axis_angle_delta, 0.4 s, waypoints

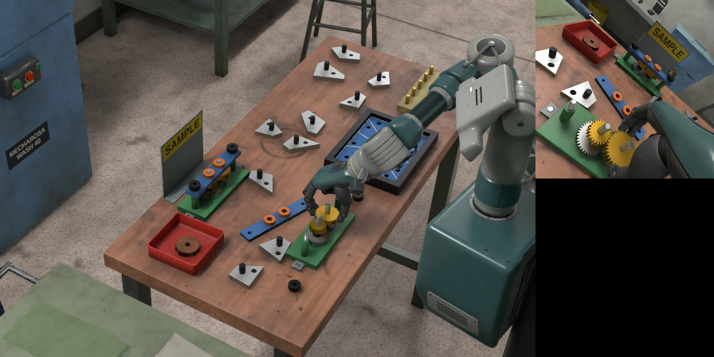R 425 -63 60, -2 1 -100, 97 26 -2, 45, tips 15 17 124, 24 76 125, 6 77 125, -10 43 56, -22 42 51. Base. Camera -361 1112 1347, 48 -59 -65, -76 -65 3

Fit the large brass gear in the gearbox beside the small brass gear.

position: -0.1 0.0 -0.1; rotation: -0.29 0.96 -0.06 0.2; gripper: 5.9; thumb: 0.0 -0.8 0.0; index: 0.0 0.7 0.0; middle: 0.0 0.7 0.0; ring: 0.0 -0.2 0.3; little: 0.1 -0.2 0.3
base: 0.0 0.0 0.0
